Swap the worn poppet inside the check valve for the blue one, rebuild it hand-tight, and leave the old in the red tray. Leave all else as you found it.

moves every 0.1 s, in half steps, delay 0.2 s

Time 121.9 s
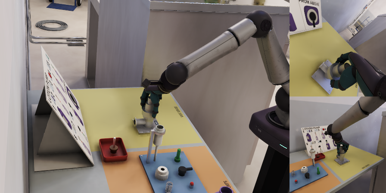C528 R525683563500600498463501593052t514512624i524579625m506579625r490543556l478542551e612589573

R503498497502540499500t501498500i500502500m500502500
R501498498501460498500t501496500i500504500m500504500
R502496499499396498500m500503500e561442532
R504496499500358500500
R504496499500340500500i500501500r500499502l500499502e594424567
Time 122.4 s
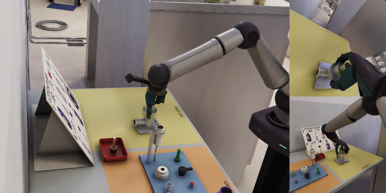C528 R525684563500600500502500600058t515509624i524583625m506583625r490543556l478542551e602598567

R506498498500334500500t500501500i500501500r500497504
R505498496501338502500r500498506l501498505
R505498496501350502500r500499504l501497504e562474593
R505498496501362502500l501498505
R504498499501372502500r500500502l500499504e518526643
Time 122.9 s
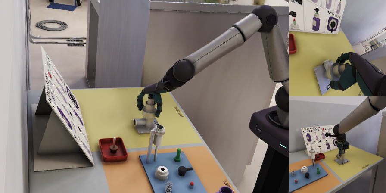C528 R525684563502600499415502552061t515509624i524584625m506584625r490540561l478540554e618585579

R501496502499376502500r500500502
R499494502497378505500r500500503
R499492502495378504500m501500500r500500503
R499490502495374504500r500500503e460678688
R499490502497366503500r500500503e442700647
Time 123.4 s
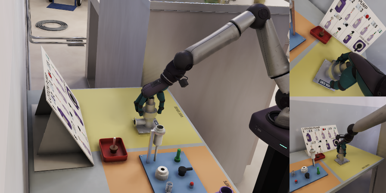C528 R526684562502600501405502469061t515509624i524585625m506584625r490540564l478539559e621591606

R499492502497354503500e422700591
R501494504496344501500t500505500i500495500m500495500e401678526
R502498501498336499500r500500499
R504502501498352499500t500505500i500495500m500495500
R506502498498392499500t500506500m500498500
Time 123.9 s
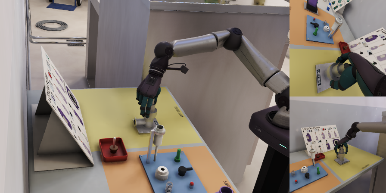C528 R525683563500600501469501405057t515510624i524582625m507582625r490540567l478539559e610625632

R506502498498458499500t501522497i499489499m499491498r500500498l501501498e467526472
R504502501499540498500t503537491i498482497m499484496r500500497
R504500501502604499500t503539490i498482497m499483495l501501497e576448562
R504500499502644499500t504536491i498481497m500483496r500500497
R504500499500654500500t503530493i499484497m500485496r500500497l500500498
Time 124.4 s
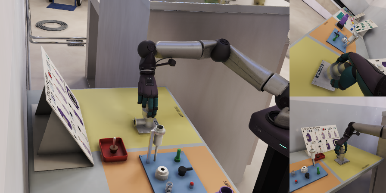C528 R525683563500600500509500400051t514514624i524580625m506580625r490540564l479540557e598637625

R503502497498650501500t502525495i499487498m501488497r500500497l500500498e598336478
R505502496499642502500t502519497i499491499m500492499r500500497l500500498
R506502498499634502500t502514499i499494500m500495500r500500497l500501498
R506502498499628502500t503511499i499496500m500496500l500501498
R504502499499624502500t505509500i499497500m500497500r500501498l500501498e535356295
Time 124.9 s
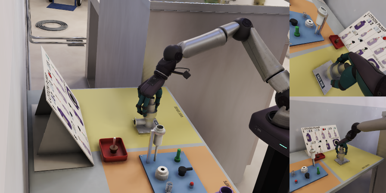C528 R525683563501600501423502437052t513512624i524579625m506579625r490540560l479540554e616612628

R502498501499622502500t505510499m501496499
R502494501499620504500t505514499i499493500m500492499r500501499
R502492501501626504500t504520497i499490499m500489498r500501499e494468354
R501492502503640503500t503522497i499488499m500488498l500500499e470496380
R500492500503654503500i499487498m500487497r499501499e444522397
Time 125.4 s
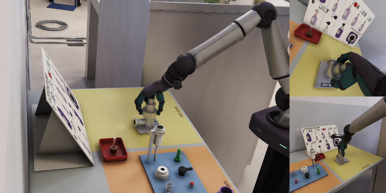C528 R526684562502600499401502513053t515513624i524581626m506581625r490541558l478541552e622586593

R500494500505662503500t502520497m500488498r499501499e424544407
R502494499505666503500t502519497i498489499m500490498
R502494499505668503500t502518497i498491499m500491498r500501499
R504494499504652501500t501511499i499495500m500495499e408584441
R503494497504610501500t500502500i500499500m500499500r500499500
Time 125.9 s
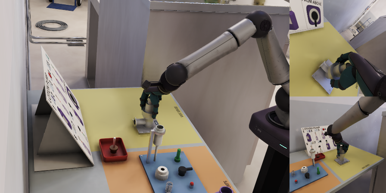C528 R525684563501600498460502592052t515513624i524580625m506580625r490542556l478541551e612589573

R504494499502566499500t500498500i501502500m500502500r500499500
R504494499502532499500t500496500i500503500m500503500
Rt501496500i500503500m500504500
Rm500502500
Rm500501500
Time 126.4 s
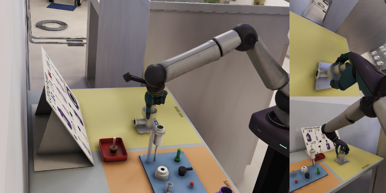C528 R525684563500600500520500598058t514510624i524583626m506583626r490541556l478541551e600600565

Rr500499502l500499503
Rt500501500r500499506
Rr500499505l501498504
Rl501499504
R501498502r500501504
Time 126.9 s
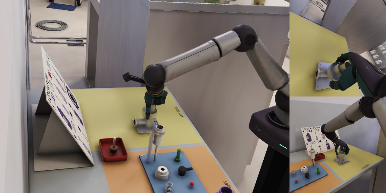C528 R525684562500600500521500598061t515508625i524584626m506585626r490540560l478540554e599601565

Rl500500503
hold
Rr500500502l500500502
hold
hold
R501498502500452500500r500499501
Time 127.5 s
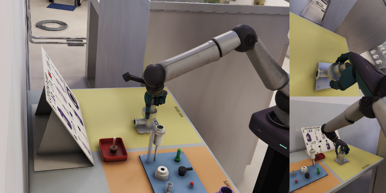C528 R525684562500600500521500598061t515509625i524584626m506585626r490541565l478539559e599601565

R501498502500402500500r500499501
R502498501500360500500r500499501e587418550
R504498501500342500500
R504498501500336500500
R506498498500336500500e586446584
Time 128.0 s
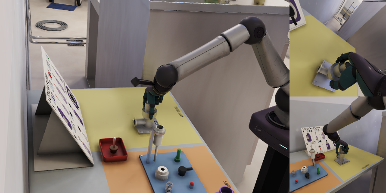C528 R525684563500600500472500596061t515509625i524584626m506585626r490540566l478539559e606594568

R506498498501346502500
R506498498499360502500
R504498499499372502500e526510621
R500496500499378502500r500501500
R499496502497382503500e492580691
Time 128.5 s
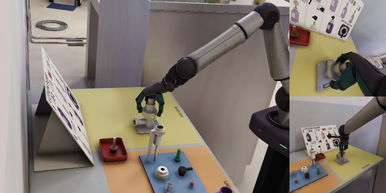C528 R526684562502600501403502524061t515509625i524584626m506585626r490540566l478539559e621584584

R499494502497380503500r500501500
R497490503497376503500
R499488504497370503500
R499488504497360503500e433702623
R501492504496348501500t500504500i500496500m501495500
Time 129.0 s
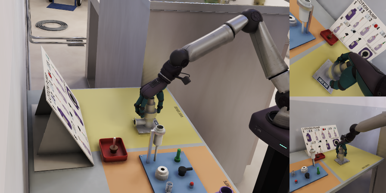C528 R526685562502600502416502446061t515509625i524584626m506585626r490540566l478539559e619599617

R501496504496340501500
R502500501496338499500t500504500i500495500m500495500
R506502498498372499500t499500500i499500500m500499500
R506502498498420499500t500515498i499492499m500492498r500500499l501500499e439548447
R506500500500502500500t502531494i498485498m500485496r500500497l501500497
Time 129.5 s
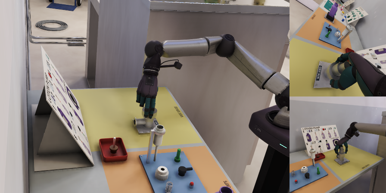C528 R525683563500600501501501400055t516512625i524582626m506581626r490541566l478539559e603633629

R504500501500574500500t503542487i498479496m500479493
R504498501502628499500t503537490i499482497m500482495r500500497
R504498499500652500500t503533492r500500497l501500498e609382548
R504498499498654501500t503527495i499485498m499485497l501501498
R504500499499646502500t503521497i498489499m499488498r500500497l500501498
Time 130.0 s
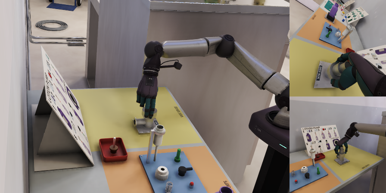C528 R525684563500600501481501402051t514515624i524581625m507580625r490540563l479539556e603633629

R506502498499638502500t503515498i499492500m499491499r500500497l500500498
R506502498499630502500t502511499i499494500m500494499l500500498
R506502498499626502500t502509499i500496500m500496500r500501497l500501498e543338301
R504500501499622504500t503508500i500497500
R504498501499620504500t504513499i499494499m500493499
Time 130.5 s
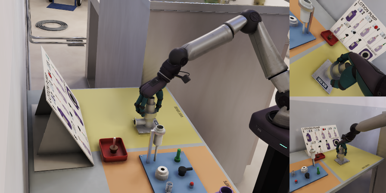C528 R525684563502600501409502458053t514512624i524580626m506580625r490540559l479540553e619601619

R502492501500622506500t504519498i499491499m500489498r499501499e504452337
R501492502501632504500t504524496i499488498m500487497e483484368
R500492500501646504500t504523496r500501499l500501499e458510389
R500492500503658503500t503521496r500501499e435534402
R500492500503666503500t502521497i498490499m500489498e417554413
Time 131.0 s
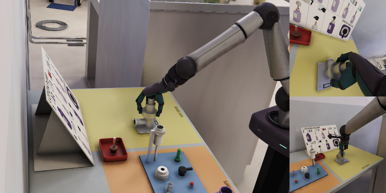C528 R526685563502600499408502539052t515513625i524581625m506580626r490542557l478541552e621584585

R500492500505668503500t502520497m500490498e405572421
R502492499505666503500t502517498i499493500m500492499e402586432
R501492498504632501500t501507500i500497500m500497500
R502492499504584501500t501500500i501501500m500501500
R502492499502506501500t501497500i500503500m500502500
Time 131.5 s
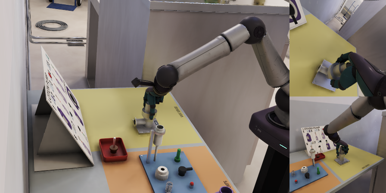C528 R525685563500600499492501600053t514512625i524580626m506580626r490542556l478542551e606594569

R502494499501432502500t501496500i500504500m500503499
R502496501500378500500t501497500e574430539
R502498501500350500500m500503500r500500501
R504498499500338500500t501500500m500502500r500498503l500500503
R503498497500334500500t500501500r500498506l501498505e585444580
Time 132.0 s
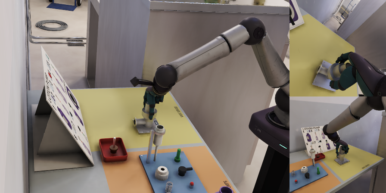C528 R525684563500600500476500597061t515508625i524584626m506583625r490542556l478542551e606594567

R505498496501344502500
R506498498501358502500r500500504l500499503
R506498498499370502500r500500502e530504618
R502498499499378502500r500500502l500500502
R501496502497382503500r500500503e496568684
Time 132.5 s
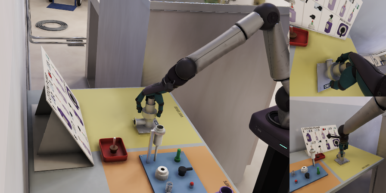C528 R526685563502600501404502528061t515509625i524585626m506585626r490540562l478540556e621584582

R499494502497384503500
R499492502497380503500r500500503l500499501e472652710
R499488502495374504500
R499488504495364504500r500500501
R499490504497352503500l501500500
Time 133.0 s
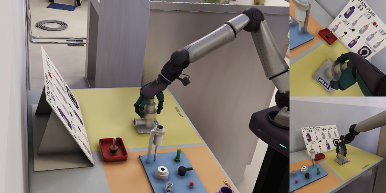C528 R526685562502600502413503450061t515509625i524585626m506585626r490540566l478540558e619597615

R501496504497342503500r500500499
R502500499498336501500i500499500m500499500r500500499l501500501e383638454
R504502499498360499500t500504500i500496500m500495500
R505502496498402499500
R506500498499444498500t500504500i499500500m500495500
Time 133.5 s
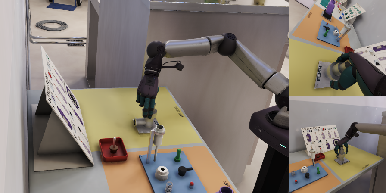C528 R525684563499600501495501400061t515509625i524584626m506585626r490540566l479539559e605631630

Rt500504500i500501500m501500500
Rt500510499i499495500m500495499
Rt502527495i499485498m500486496r500500497l500500498
Rt503541488i498477496m499477493
R502498499500500500500i498479496r500500497l500500497
